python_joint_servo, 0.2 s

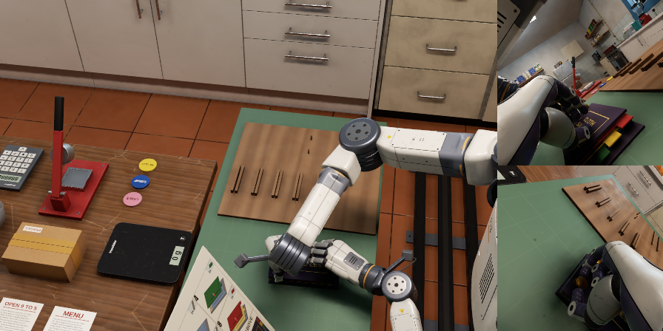R joints 73 23 -96 90 51 -107 140, 548 -145 25, 0 -1 -100, 32 -95 1, 9, tips 17 30 107, 18 63 108, 7 45 63, -11 43 55, -22 42 51. L joints 17 4 -72 101 -52 -53 67, 445 -179 49, 64 -30 -71, -64 31 -70, 14, tips 15 -33 123, 21 -62 126, 4 -62 125, -12 -63 122, -28 -65 109. Torso joints 687. Base. Camera 378 761 1304, 17 -69 -71, -98 -20 -4
right.servo_j([1.272, 0.393, -1.671, 1.569, 0.882, -1.871, 2.439])
right.gripper.move(0.009)
right.move_thumb(0.017, 0.030, 0.107)
right.move_index(0.018, 0.063, 0.108)
right.move_middle(0.007, 0.045, 0.063)
right.move_ring(-0.011, 0.043, 0.055)
right.move_little(-0.022, 0.042, 0.051)
left.servo_j([0.292, 0.068, -1.254, 1.771, -0.905, -0.927, 1.173])
left.gripper.move(0.014)
left.move_thumb(0.015, -0.033, 0.123)
left.move_index(0.021, -0.062, 0.126)
left.move_middle(0.004, -0.062, 0.125)
left.move_ring(-0.012, -0.063, 0.122)
left.move_little(-0.028, -0.065, 0.109)
torso.move(0.687)
base.move(0.000, 0.000, 0.000)

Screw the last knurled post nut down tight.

right.servo_j([1.285, 0.421, -1.694, 1.614, 0.848, -1.825, 2.367])
right.gripper.move(0.015)
right.move_thumb(0.016, 0.026, 0.108)
right.move_index(0.017, 0.067, 0.108)
left.servo_j([0.290, 0.069, -1.256, 1.747, -0.906, -0.922, 1.182])
left.gripper.move(0.043)
left.move_thumb(0.013, -0.004, 0.125)
left.move_index(0.021, -0.063, 0.126)
left.move_ring(-0.012, -0.064, 0.122)
